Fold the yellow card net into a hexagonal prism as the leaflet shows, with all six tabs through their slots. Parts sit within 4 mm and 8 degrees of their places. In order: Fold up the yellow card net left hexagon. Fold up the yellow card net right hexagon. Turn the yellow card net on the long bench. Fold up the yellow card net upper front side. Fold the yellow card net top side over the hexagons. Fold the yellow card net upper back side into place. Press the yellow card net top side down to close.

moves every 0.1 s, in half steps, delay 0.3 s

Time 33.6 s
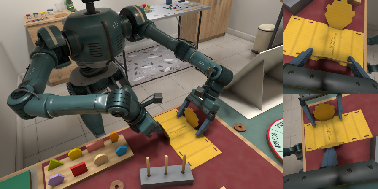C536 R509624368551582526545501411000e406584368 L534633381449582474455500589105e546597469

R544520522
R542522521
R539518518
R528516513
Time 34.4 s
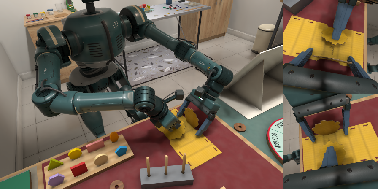C536 R525629376551582526545500411000e422586372 L534633381449582473455500589105e546597469

hold
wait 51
R489498493
R471488485
R457482478
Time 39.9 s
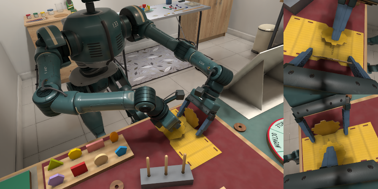C536 R525629376551582526545500411000e423586372 L534633381449582473455501589105e546597468

R457478476
R460482479
R460488479 L498514501
R463496480 L498500501
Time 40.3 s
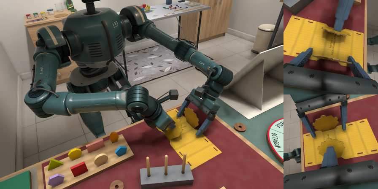C536 R519626373551582526545500410000e418585370 L534633381449582473455500589105e546597469

R466502483500500500500 L498486501
R479502491 L498484501
R492500496 L500490500
hold
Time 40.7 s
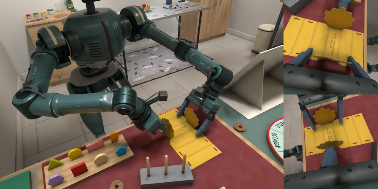C536 R511624369551582526545500410000e410584368 L534633381449582474455500589105e546597469

L500500500500500500476
hold
hold
hold
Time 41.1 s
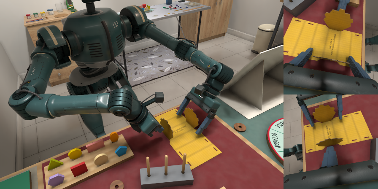C536 R509624368551582526544500410000e407585368 L534631381449582474455500589105e547596468

hold
hold
R496498500
R480492497499506503500 L499498503500492500500
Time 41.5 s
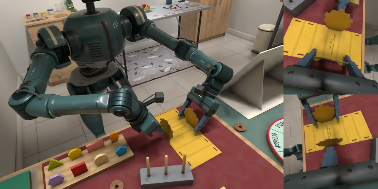C536 R509624368551582526545500410000e407585368 L534631382449582474455500589083e547596469

R464486496498510507500 L496496508500484500500
R463488499498508511500 L492498514500474500500
R472492500500504513500 L489500515500466500500
R479496501503502514500 L487500516500462500500
R482498503504500516500 L487500516500462500500
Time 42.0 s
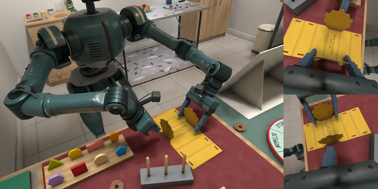C536 R505622367550583523541501409000e403583368 L534630382450582471450500587083e548597471

R482500503504500516500 L487500516500462500500
R484500502503500514500 L485502516500462500500
R484500502501500515500 L484500515500462500500
R483500500501500515500 L484500515503462501500
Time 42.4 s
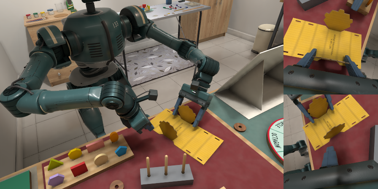C536 R500621368542588523539506408000e403580367 L531630386460582459429501571083e553602481

R483502500499500515500 L483500513503462501500
R483504500498500518500 L481502511500462500500
R486502503496498517500 L481502511500462500500
R489500504496498517500 L483500511500462500500
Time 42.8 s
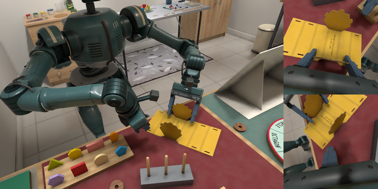C536 R496621368533591525538511408000e404579367 L527630389472582450413500549083e555604488

R490500508494498517500 L482500509500462500500
R491502510491498516500 L482502509500462500500
R492500514489496515500e518478502 L481502507502462499500e495506493
R492500518487496516500 L481500507502462499500e483516477
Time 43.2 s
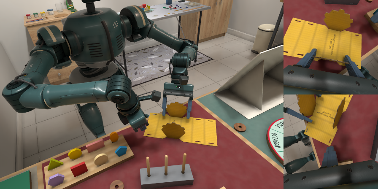C536 R493621368522595523537514408000e407576367 L523630391487582444403500523083e555606490

R490498519486494514500 L481498505500462500500
R487500518486492514500 L479500506500462500500
R486498514485490512500 L481500505500462500500
R482500515485492510500 L482502504500464500500
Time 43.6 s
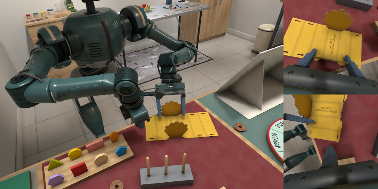C536 R491621371510598516538511408000e411572368 L520630393503582443400500495083e552608487

R477498519486498509500 L485502501500470500500
R475498520486504507500 L487504500500478500500e489494476
R484500515491504505500 L494508500502488499500e500488487
R493500505 L499510498e505488496
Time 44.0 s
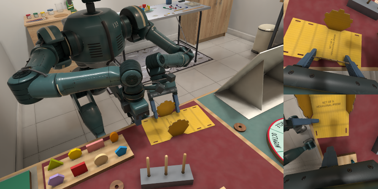C536 R488621375501600505543505410000e413570368 L516630394518582445405500468083e548611481

L502512495e504492499
R500500500500500500500 L504512492500500500522
hold
hold
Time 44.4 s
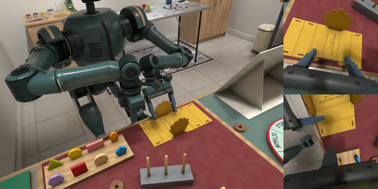C536 R485621378497600499541500409000e412568368 L514631394524582448409500458083e547609478

hold
hold
hold
hold
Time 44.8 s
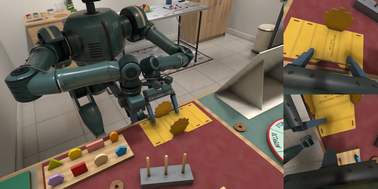C536 R485621378497600499541500409000e412568368 L515632393524582448409500458098e547609478

hold
R500504500 L496456508500502500500
R502508499 L493412515500506500500e518448485
R501510502 L493396511500516500500e527426488
R501510502 L498408505500526500460e527436498
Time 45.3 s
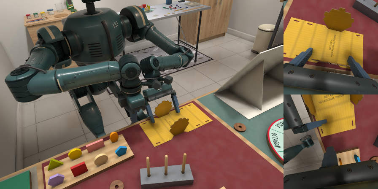C536 R485621378497600499541500409000e412568368 L515632393524582448409500458105e547609478

R503510501 L502434499500534500460
R502508499 L505460496500538500461
R502508499 L508480493498538501500
R500510500 L506488493498540501500
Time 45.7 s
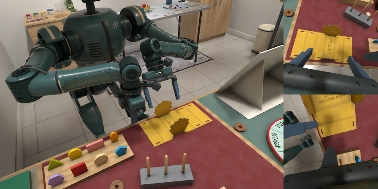C536 R485622378497600499541500409000e412569368 L514613395518582445405500468102e551597476

R501510502 L506494493498540501500
R503508501 L507494491498540501500
R503508501 L505496492498538501500
R502510499 L505498492498538501500
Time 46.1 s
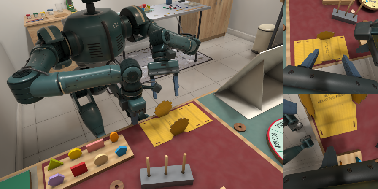C536 R486624378497600499541500409000e413570368 L515607394503581442400500496066e555594480

R502510499 L505500490498540501500
R503508501 L505500490497540503500
R501508502 L505500490497540503500
R501508502 L505500492496540501500
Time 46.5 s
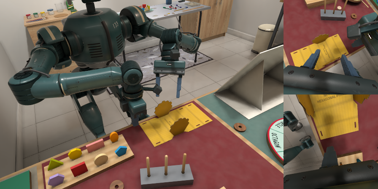C536 R486626378497600499541500409000e413571368 L516606393486581443403500524063e557594484

R500510500 L505500490498540501500
R502510499 L505502490498540501500
R503508501 L503504490496538501500
R503508501 L503506490496540501500
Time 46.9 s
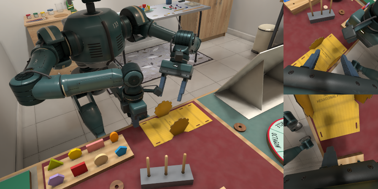C536 R486628378497600499541500409000e413572368 L517606390468579448414499551063e556595483

R503508501 L503508490496540501500
R502510499 L504510488499540503500
R500508500 L502516489499538503500
R500508500 L500520489497536503500
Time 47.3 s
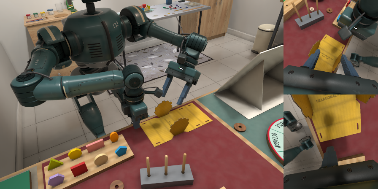C536 R487630378497600499541500409000e414573368 L518607388454578458432500573063e554594479

L500516494498524501500
hold
hold
L500500500
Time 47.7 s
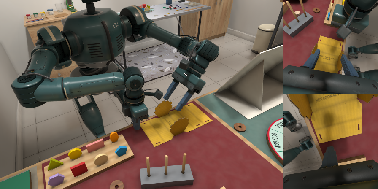C536 R487632378497600499541500409000e414573368 L519610386442577471455500589063e550593472

L500502496
L502502478500498500500
L505504462500496500500
L504510471500496500500
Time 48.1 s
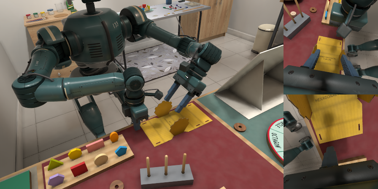C536 R487632378497600499541500409000e414573368 L519611386442577474459500591063e550593471

L501516491
L498512507
L494504513
L496496508
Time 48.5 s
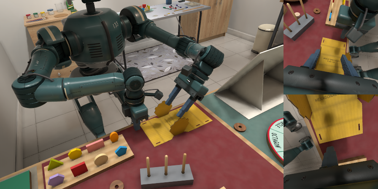C536 R487632378497600499541500409000e414573368 L519612380442577473457500590063e547591467

L501488502
L505488513
L506492528
L505498524
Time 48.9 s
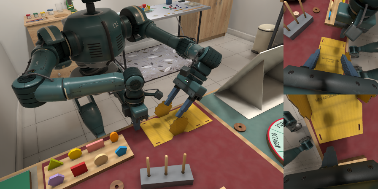C536 R487632378497600499541500409000e414573368 L519613382442577472457500590063e548593469

hold
hold
hold
R504506499 L494542496
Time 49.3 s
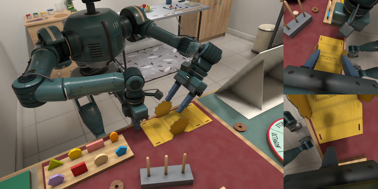C536 R487632378497600499541500409000e414573368 L520611385442577472457500590063e550593472

R505510496500498500500 L489582493
R506512493 L486604492
R507510495500498500500 L486596492
R506510498500498500500 L490570495
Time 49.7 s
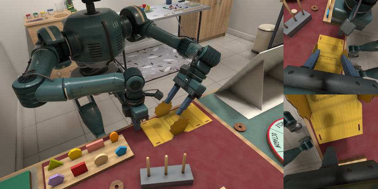C536 R487632378497600499541500409000e414574369 L519617385442577472457500590063e550594472

R507512502 L497540497
R508506504 L500518500
R512504504
R512502504
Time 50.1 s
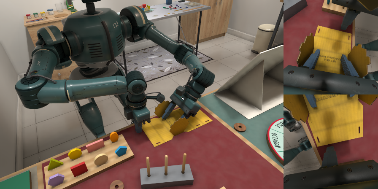C536 R488635377497600499543500409000e415575369 L516633384442576472457500590063e547603473

R512500504
R510496503502500495500
R510490503505500490500
R510490503511500477500
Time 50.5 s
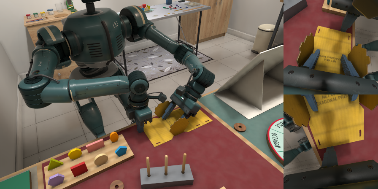C536 R490635378496600498542500409000e417575369 L516633384441576472457500590063e547603473

R510492503515500467500
R510492505518500461500
R512492504518500461500
R514490503518498461500
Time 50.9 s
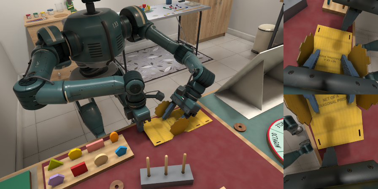C536 R490634378506600503542500409000e414576368 L517633384441576472457500590063e547603473

R516488503518500463500e442518500
R515484501516508464500
R516480498513516465500
R522474496506524470500
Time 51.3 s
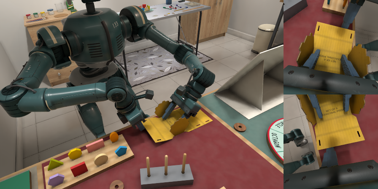C536 R492633379529595513543500409000e401581367 L517633384441576472457500590063e547603473

R526468496504530475500
R533464498502534478500
R537466495502534478500
R541472489500534478500
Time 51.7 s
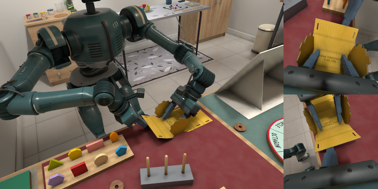C536 R496627379555582515530497405000e391584368 L517633384441576472457500590063e547603473

R540480487500534478500
R535490496502534478500
R527496505502534478500
R522500509502534478500
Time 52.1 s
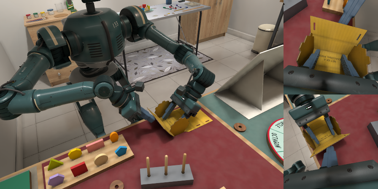C536 R503621377569572500505495400000e391584368 L517633384441576472457500590063e547603473

R522500509502532478500
R522496507502526482500
R521492505502520489500
R518494504502512493500
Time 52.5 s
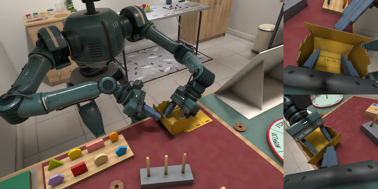C536 R509619378578560482480497402000e393589369 L517633384442576472457500590063e547603473

R515500501
R511508500
R511510502
R511512502
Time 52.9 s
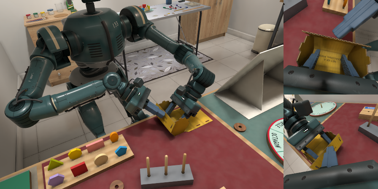C536 R512618380579554472467500406000e398595370 L517633384442576472457500590063e547603473

R509510501501498502500
hold
hold
R495498498 L498508501
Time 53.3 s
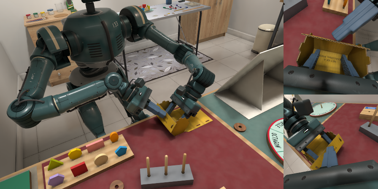C536 R513618380580554472467500406000e399596370 L517633384442576472457500590063e547603473

R485484495501500502500 L501496504503500497460
R478470498501508504500e493476494 L525478516505500490460
R478464504504518505500e511474494 L554462529508500482460
R488474509505524507500 L565466536512500474460
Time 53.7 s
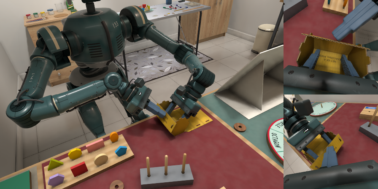C536 R513618380579554473468500405000e399596370 L517633384442576472457500590063e547603473

R498486507505528509500 L560482535516500468460
R504494505505530509500 L558490536518500468466
R506496504505532509500 L558494536517500466500
R506500504507532508500 L561498537517500466500
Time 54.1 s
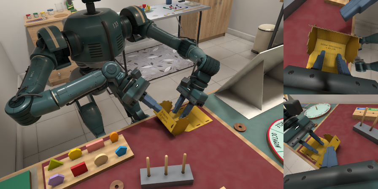C536 R509612381573558464455501411000e400591369 L527627390454586477456500590030e551597475

R506500504507530508500 L561502537517500466500
R507500506505530509500 L563504538516500468500
R507500508505530509500 L563510538516500468500
R511508511505528509500e557482515 L565524537515500471500
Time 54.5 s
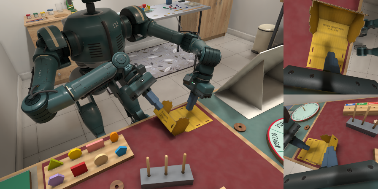C536 R510611381560564452436502423000e413591370 L540626397476597489456500590000e554590477

R512514510505526509500e555472516 L562534534514500474500
R511510507504516505500e534482511 L540526521507500485500
Re510494503 L514510508
hold
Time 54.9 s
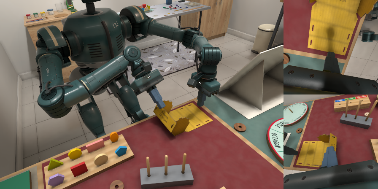C536 R512612383545569443421500438000e425589373 L553630405499600499456500590000e556586479

R498500501500500500500
R500500500 L500500500
R501502502
R503510503 L497508499
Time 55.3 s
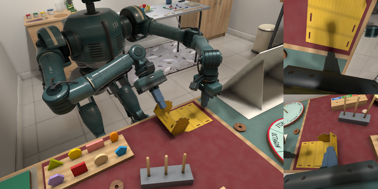C536 R513612384541571442418500442000e429586374 L557632407503600501456500590000e557586481

R506518504500498500500e499494498 L495516498500502500500
R505522502e502488499 L495518498
R500520500e497490497 L495512498
R500520500 L492508496
L492504495
